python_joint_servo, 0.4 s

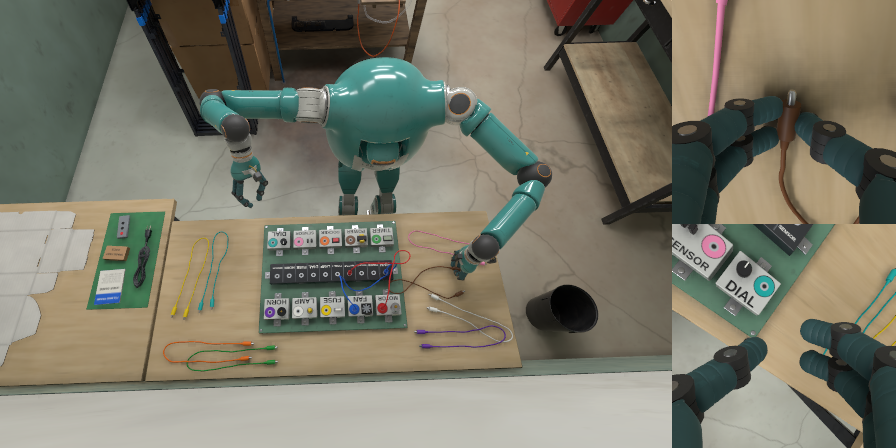R joints -18 81 70 133 96 -95 81, 332 -431 1055, 45 1 -89, 59 -75 29, 21, tips 0 -20 146, 12 19 147, -12 18 146. L joints 79 63 -57 94 81 -90 -142, 525 250 844, 0 0 -100, 99 -17 0, 8, tips 0 15 146, 12 -9 146, -12 -10 147. Torso joints 433. Base. Camera 792 -183 1951, -38 1 -93, 4 100 -1
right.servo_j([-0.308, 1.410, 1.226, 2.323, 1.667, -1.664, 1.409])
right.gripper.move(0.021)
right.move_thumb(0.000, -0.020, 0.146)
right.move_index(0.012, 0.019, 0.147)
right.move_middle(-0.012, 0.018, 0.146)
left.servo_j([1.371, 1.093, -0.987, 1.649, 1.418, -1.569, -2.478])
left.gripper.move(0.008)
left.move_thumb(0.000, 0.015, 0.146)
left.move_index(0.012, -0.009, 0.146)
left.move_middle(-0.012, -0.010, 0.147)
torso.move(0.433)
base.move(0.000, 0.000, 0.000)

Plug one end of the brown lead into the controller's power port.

left.servo_j([1.362, 1.089, -0.991, 1.645, 1.408, -1.557, -2.480])
left.gripper.move(0.000)
left.move_thumb(0.000, 0.003, 0.141)
left.move_index(0.012, 0.002, 0.141)
left.move_middle(-0.012, -0.001, 0.143)
